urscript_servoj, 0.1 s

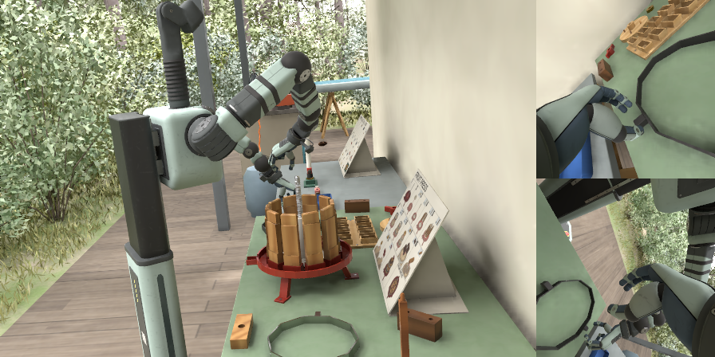R joints 128 10 35 103 -14 -41 -131, 403 42 259, 21 37 -90, -87 50 0, 36, tips 12 15 104, 19 64 105, 6 63 105, -8 34 55. L joints 90 51 48 87 10 -5 -78, 524 247 48, -9 -15 -98, -86 50 0, 36, tips 13 -15 105, 20 -63 105, 5 -63 105, -9 -33 55. Torso joints 755. Base. Camera -444 -1604 686, 42 88 -24, 89 -45 -10
servoj([2.2350, 0.1724, 0.6074, 1.8022, -0.2433, -0.7230, -2.2845]) # right
rq_move(141) # right
set_thumb([0.012, 0.015, 0.104]) # right
set_index([0.019, 0.064, 0.105]) # right
set_middle([0.006, 0.063, 0.105]) # right
set_ring([-0.008, 0.034, 0.055]) # right
servoj([1.5665, 0.8906, 0.8344, 1.5238, 0.1689, -0.0895, -1.3546]) # left
rq_move(142) # left
set_thumb([0.013, -0.015, 0.105]) # left
set_index([0.020, -0.063, 0.105]) # left
set_middle([0.005, -0.063, 0.105]) # left
set_ring([-0.009, -0.033, 0.055]) # left
set_torso([0.755])
set_base([0.000, 0.000, 0.0000])

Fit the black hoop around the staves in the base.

servoj([2.0952, 0.1338, 0.5595, 1.7744, -0.2356, -0.6250, -2.3822]) # right
set_thumb([0.013, 0.015, 0.104]) # right
set_index([0.019, 0.063, 0.105]) # right
servoj([1.5472, 0.8820, 0.8345, 1.5085, 0.1523, -0.0880, -1.3568]) # left
rq_move(140) # left
set_ring([-0.009, -0.034, 0.054]) # left
set_torso([0.756])
set_base([0.000, 0.000, 0.0001])
